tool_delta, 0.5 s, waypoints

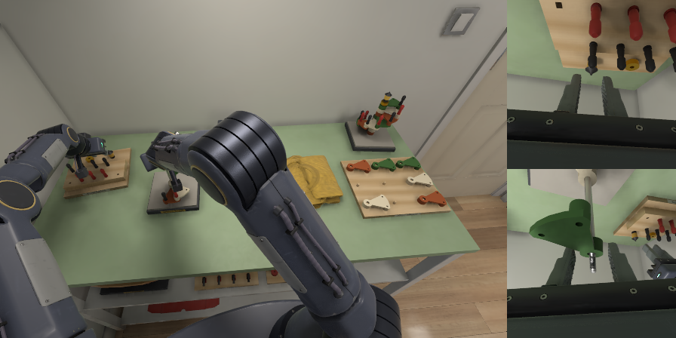R -277 552 517, -38 72 58, -84 0 -55, 42. L -543 623 609, -13 81 57, -98 0 -22, 26. Base. Head -15 49. Camera 728, 0 76 65, 100 0 0

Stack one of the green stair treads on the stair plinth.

R500500497500497500477 L500500500500500500500 B500500500
